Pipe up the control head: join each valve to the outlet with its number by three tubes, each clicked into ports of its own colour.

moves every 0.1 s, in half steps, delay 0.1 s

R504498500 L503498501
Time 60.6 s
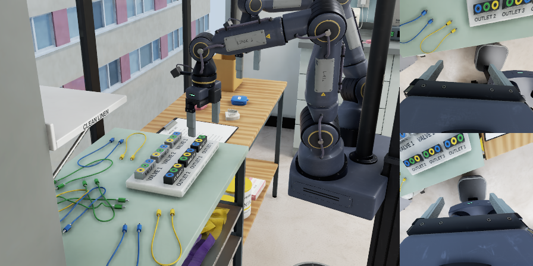C524 R541611638500600500556500583110e615551663 L502627556500600500556500583110e577550542

B500501497
B500502488
B501504476
B501507464
B501509453
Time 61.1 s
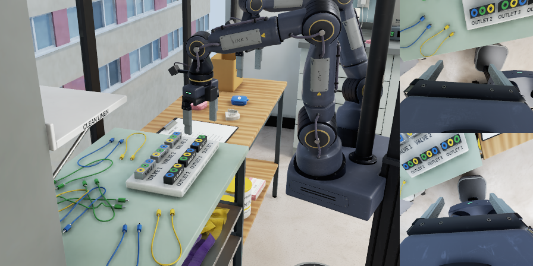C524 R542611641500600500560500580110e617551663 L500627562500600500560500580110e574550543

B502510444
B502512437
B502513430
L504498498 B503514426
B503514422
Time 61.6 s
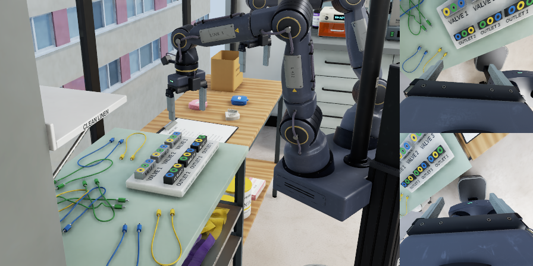C524 R549611655500600500577500564110e626551660 L489627588500600500577500564110e559550552

B503514424
B502514426
B502513430
B502512433
B502511442
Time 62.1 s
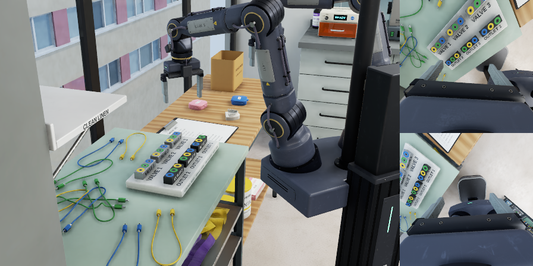C524 R562611670500600500592500540110e637551653 L486627622500600500592500540110e542550569

B502509453
B501507461
B501505474
B500503485
hold
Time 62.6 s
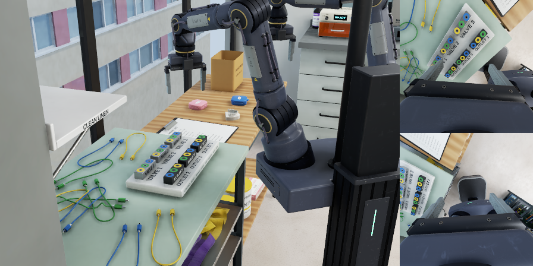C524 R570611676500600500597500526110e643551647 L488627641500600500597500526110e535550580

hold
hold
hold
hold
R504506498e500506500 L504504498e500506500
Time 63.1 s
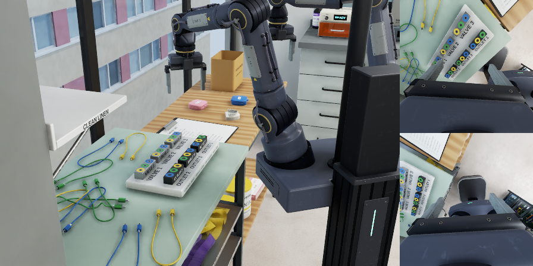C524 R570611677500600500597500525110e643551647 L488627641500600500597500526110e534550581

R504518498e500520500 L504518498e500520500
R504532498e500534500 L503532497e500534500
R503544497e500540500 L501544497e500540500
R503550497e500542500 L502550499e499542503
R502548499e500542500 L504546498e499542503
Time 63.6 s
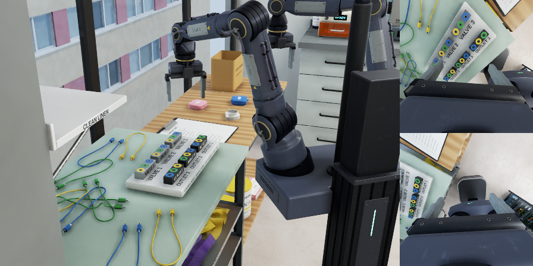C524 R570619676500600500597500525110e643557647 L488636641500600500597500526110e534556581

R502542499e500542500 L504540498e500542500
R503536497e500542500 L503536497e499542498
R503536497e500540500 L501536497e500540500
R504540498e500542500 L502538499e500540500
R502538499e500540500 L502538499e500540500
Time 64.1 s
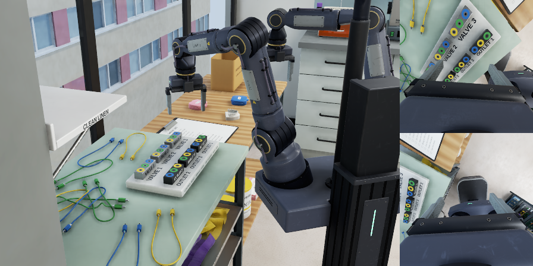C524 R570631676500600500597500525110e643569647 L488648641500600500597500526110e534567581

R504538498e500542500 L504538498e500542500
R504530498e500540500 L504530498e501540497
R504518498e500532500 L504516498e503532497
hold
hold
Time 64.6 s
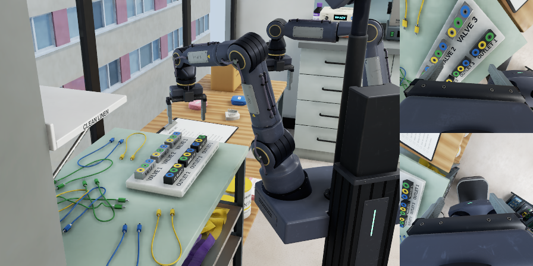C524 R570639676500600500597500525110e643579647 L488655641500600500597500526110e535578581

hold
hold
L501500497
R511500500501498502460 L491498499498502501460
R531502502502494504460 L470494502492504501460
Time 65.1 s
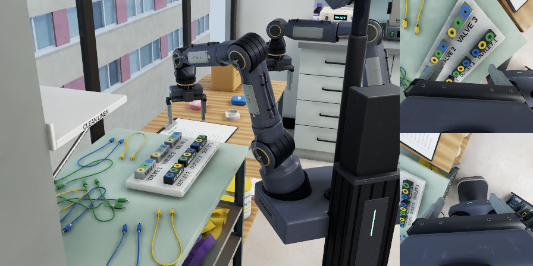C524 R570639676500600500597500526110e643580647 L488655641500600500597500525110e535578581

R557502507504490505460 L443490504484506502460
R578502511505484507500 L420488505475510502500
R594504513506476508460 L405488505466514501460
R600506512509470511460 L401492507458518502460
R605506513512466512460 L399502507453520502460
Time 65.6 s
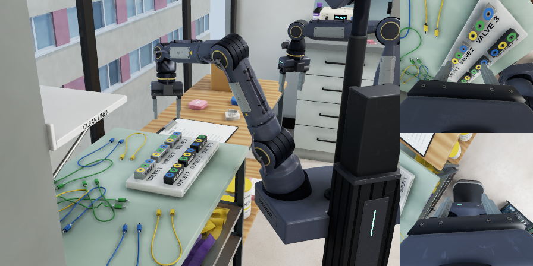C524 R589640679493600504591505541066e660577642 L467653642499597477599505515063e523582596

R605504513514464512472 L404516508452520500473
R603504513514464512500 L412538507454518498500
R605506513515464511500 L424564506453518496500
R605506513517464510500 L442582502455516495500
R605506513517466510500 L459590500462514496500
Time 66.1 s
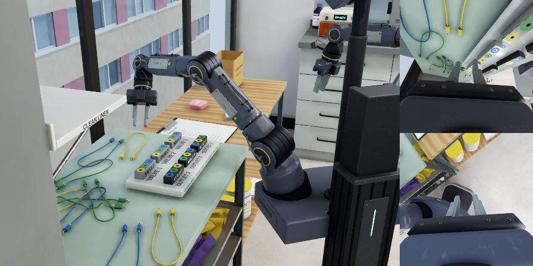C524 R617642683479597512572507569030e685579625 L444663645494579439600504496028e504602625

R605506513516468508500 L470586502471510497500
R596504512513474505500 L481564501484506498500
R587504511512480504500 L489544500493504499500
R566504507510486502500 L497518499
R543502504504492500500 L499504498
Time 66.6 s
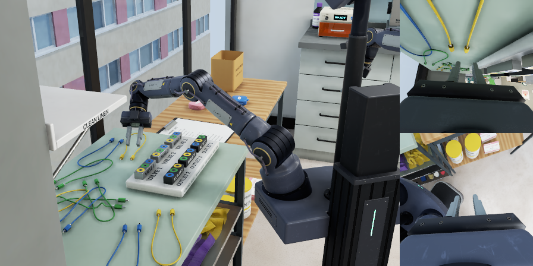C524 R643644687468593519552501585030e697585607 L437681645492566425599500489028e498621638

R519500503
hold
L502500499
R501500497
hold
hold
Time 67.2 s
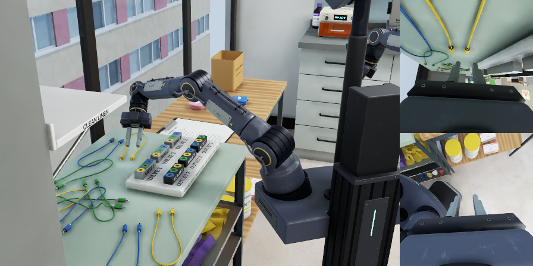C524 R646644688468593519550500586030e697586605 L437682645492566425599500489028e497621638

hold
hold
R503498497 L503496497
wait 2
L502498499
hold
L501500497
L500518494500502500500
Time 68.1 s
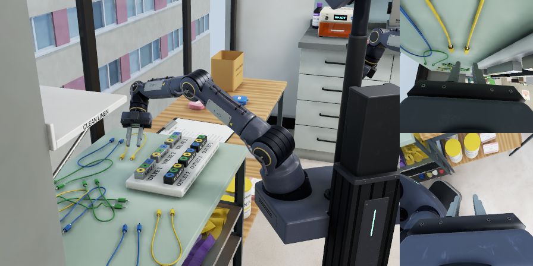C524 R646644687468593519550500586030e698586605 L437681645491566425599500489028e498621638

L498540490498504501500
L499548492
L500544496500502500500
L501526497
L501508497
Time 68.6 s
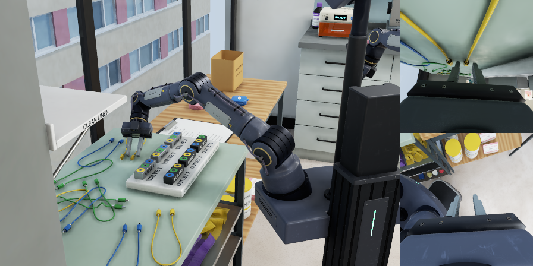C524 R646644687468593519550500586030e698586605 L437692643490565425599500486028e496623639

hold
L501500497500500500471
hold
hold
hold
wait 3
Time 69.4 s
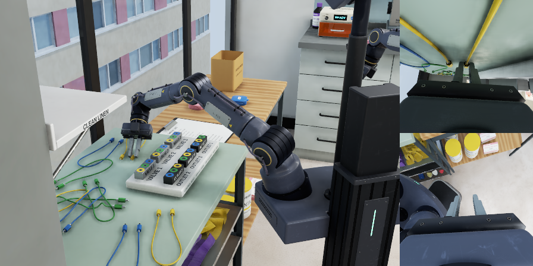C524 R646644687468593519550500586030e698586605 L437692643490565425599500486012e496624639

hold
hold
hold
L502478499503500501500
L502458499504500505500
L502444499513496516500
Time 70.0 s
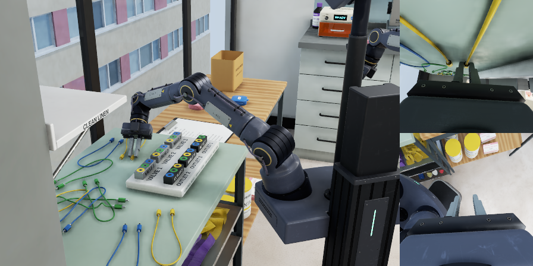C524 R646644687468593519550500586030e698586605 L437691643489565425599500486012e496623638

L504442498524492527500
L506442498534488534500
L511442500540484538500
L516444502544480538500
L521448504546480537500
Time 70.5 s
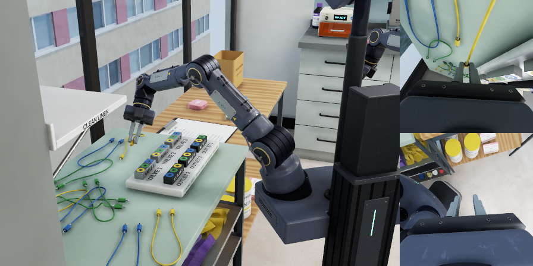C524 R646644687468593519550500586030e698586605 L438676643477577441596528498012e504603627

L526456504547478535500
L530462505550478531500
L535470505550478527500
L538474508551478524500
L542482508553476519500
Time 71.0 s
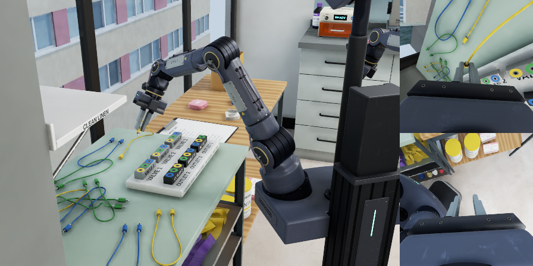C524 R646644687468593519550500586030e697586605 L445665645459587473580549535012e518585607

L547488509556476515500
L550492510557478513500
L550494510557478511500
L553500513557478507500
L558506515558480504500
